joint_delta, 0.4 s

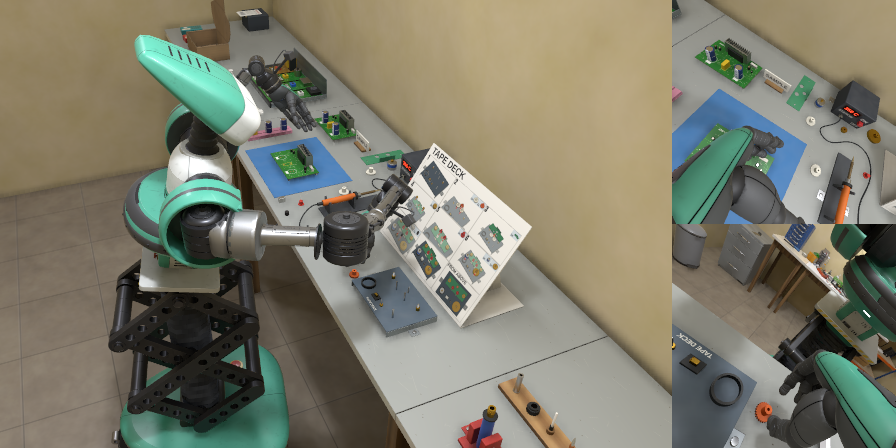R joints 102 20 -103 80 123 -107 -133, 425 -75 50, -8 -2 -100, -97 -23 8, 16, tips 15 25 124, 16 68 125, 6 44 75, -10 40 66, -21 39 60. L joints -14 47 65 127 83 -100 80, 365 424 203, 33 -72 -61, -53 -67 52, 96, tips 15 12 123, 21 -106 124, 4 -106 125, -13 -107 122, -28 -104 102. Torso joints 192. Base. Camera 127 -1288 1096, 16 79 -60, 98 -19 2

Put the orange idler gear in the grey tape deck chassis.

R474495483488477525483501t500499500i500500500m500500499r500500500l500500500
